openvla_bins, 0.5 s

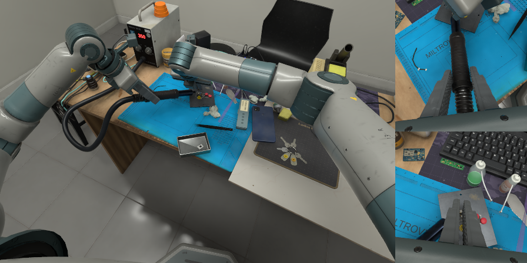R 5 -177 794, 16 5 99, 96 22 -17, 6. L -153 -120 692, 40 31 86, 56 67 -49, 34. Camera 1322, 0 -60 -80

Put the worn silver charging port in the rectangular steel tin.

121 166 75 128 115 111 9 107 140 127 136 147 125 0
